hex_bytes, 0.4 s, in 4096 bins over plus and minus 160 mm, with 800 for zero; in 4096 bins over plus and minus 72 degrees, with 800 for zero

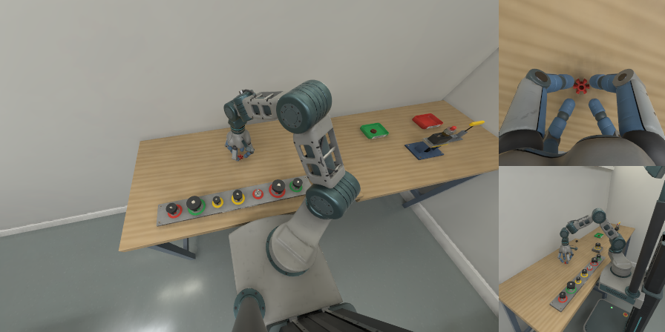R -47 649 511, 0 100 0, -95 0 32, 41, tips 0 -30 158, 30 0 158, 0 30 157, -30 0 158. Base. Head -12 56. Camera 685, 0 83 56, 100 0 0

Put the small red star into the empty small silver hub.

7FB8018DA80180180ED0180084C7FC7C08007FD8007C27F98408007FD800800800800800
